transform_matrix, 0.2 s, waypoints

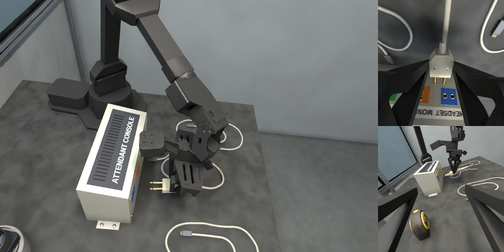R 322 -116 154, -23 97 -10, 94 19 -27, 66. L 300 200 69, -30 -8 -95, 23 -97 1, 30. Camera 331 -133 612, -2 69 -72, 98 15 11
right matrix: 0.241 0.943 -0.228 0.322 0.160 0.193 0.968 -0.116 0.957 -0.270 -0.104 0.154; gripper: 0.066
left matrix: 0.924 0.232 -0.303 0.300 0.216 -0.973 -0.085 0.200 -0.315 0.013 -0.949 0.069; gripper: 0.030

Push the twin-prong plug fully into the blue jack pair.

left matrix: 0.935 0.150 -0.321 0.300 0.141 -0.989 -0.052 0.181 -0.325 0.003 -0.946 0.075; gripper: 0.025
